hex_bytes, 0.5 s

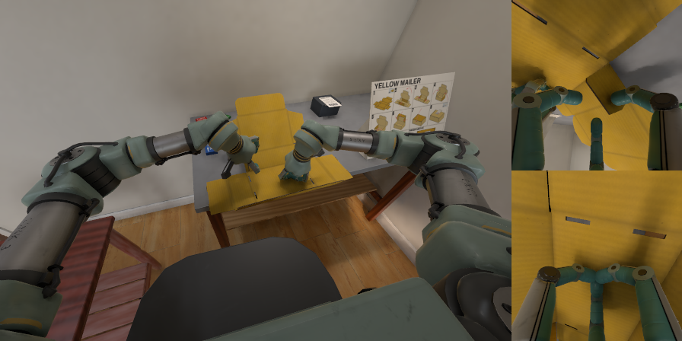R 135 502 438, -6 97 24, -8 24 -97, 0, tips 0 -9 132, 7 2 130, -6 4 131. L -14 427 457, 31 82 48, -95 29 13, 45, tips 0 31 133, 26 -15 133, -26 -15 133. Base. Camera 504, 0 73 68, 100 0 0

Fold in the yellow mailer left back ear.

800800800800800800FFF8008008008008008008008008006FD6F1A167498337F9B13800800800800800800800800800800800800
